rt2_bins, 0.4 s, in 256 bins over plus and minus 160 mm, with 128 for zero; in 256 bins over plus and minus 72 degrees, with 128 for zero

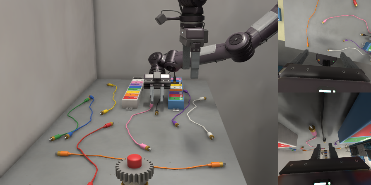R 623 -234 43, 9 79 -61, -99 11 0, 27. L 561 96 240, 0 0 -100, 0 -100 0, 110. Base. Camera 746 997 437, -4 -96 -28, -100 5 -1

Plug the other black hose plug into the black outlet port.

0 130 142 122 128 128 128 193 128 128 128 128 128 128 0 128 128 128
